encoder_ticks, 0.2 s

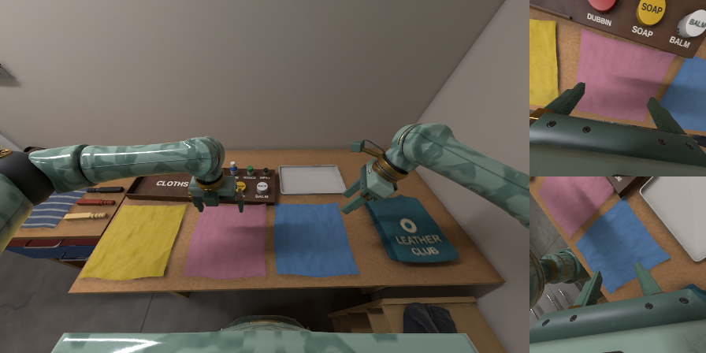R joints 57 61 -55 115 121 -99 14, 409 -229 181, -4 38 -92, 89 -40 -20, 58. L joints 83 36 -93 111 108 -102 107, 416 132 134, 0 0 -100, -1 -100 0, 110. Torso joints 360. Base. Head 0 49. Camera 137 0 594, 66 0 -75, 0 -100 0
2696,2738,1426,3359,3420,922,2211,58,2992,2459,995,3314,3276,890,3267,110,360,0,0,2048,2048,2601

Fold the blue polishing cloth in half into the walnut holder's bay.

2807,2747,1303,3405,3398,866,2176,58,2994,2459,995,3315,3278,890,3268,110,359,0,0,2048,2048,2601
